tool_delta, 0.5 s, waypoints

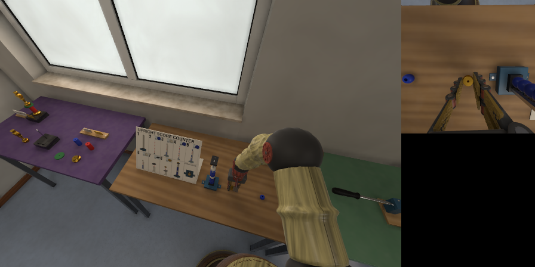R 192 940 374, 0 100 0, -97 0 23, 26. Camera 991, 0 76 64, 100 0 0

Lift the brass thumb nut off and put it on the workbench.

R499498528500499504490
